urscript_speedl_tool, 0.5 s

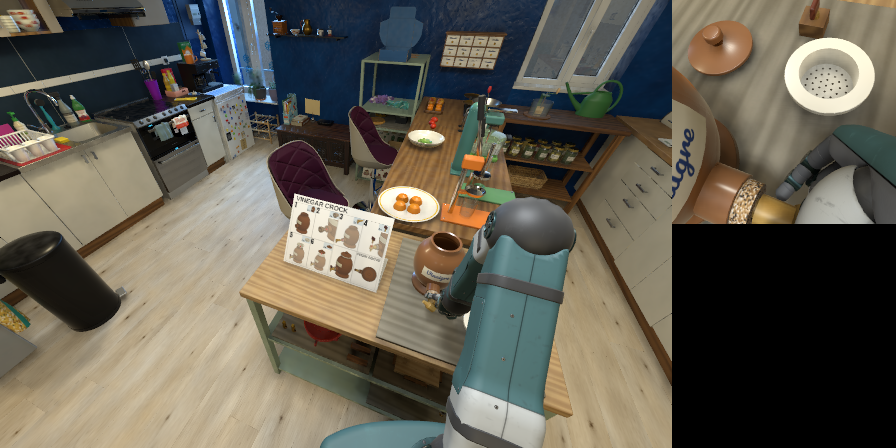R 329 780 506, -33 63 70, 70 66 -26, 20, tips 16 22 124, 15 72 125, 6 43 71. Base. Camera 1724, 0 65 76, 100 0 0

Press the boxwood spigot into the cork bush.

speedl(in_tool([0.006, -0.002, -0.068, -0.03, 0.03, -0.04]), a=5)
rq_move(133)
set_thumb([-0.001, -0.035, 0.000])
set_index([0.000, 0.035, 0.000])
set_middle([0.000, 0.001, 0.002])
set_base([0.000, 0.000, 0.000])
